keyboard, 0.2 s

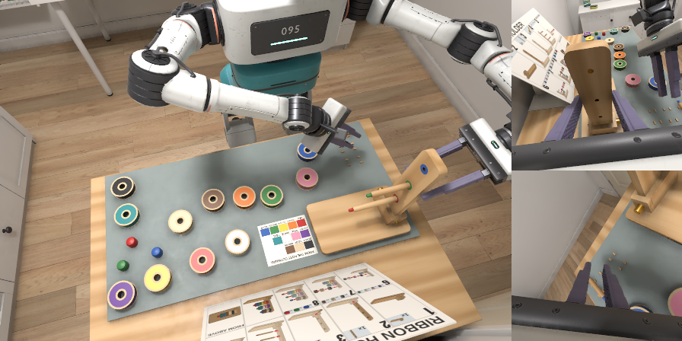R 264 692 480, 69 69 22, -50 67 -55, 24. L 363 603 303, -80 57 -21, -25 0 97, 60. Base. Camera 799, -1 88 48, 100 1 0

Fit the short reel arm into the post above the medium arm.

R> d5 f10 w26 k14 q15 j1 L> x10
